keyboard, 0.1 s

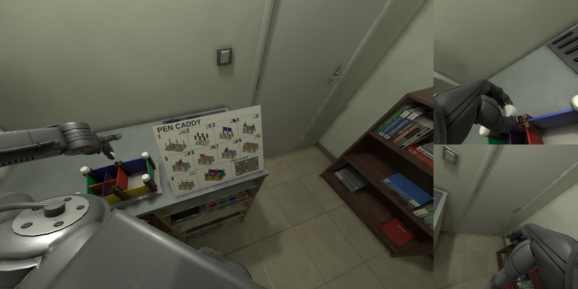R 429 114 255, 0 100 0, 39 0 92, 81, tips 13 -11 103, 18 89 104, 3 90 105, -10 90 102, -24 88 86. L -407 441 336, -1 100 1, 64 1 -77, 18, tips 12 -22 104, 20 -52 106, 5 -54 104, -9 -36 47, -18 -35 43. Base. Head 23 49. Camera 599, 0 75 66, 100 0 0

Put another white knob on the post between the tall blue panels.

L> f5 x14 thumb -1 -1 -1
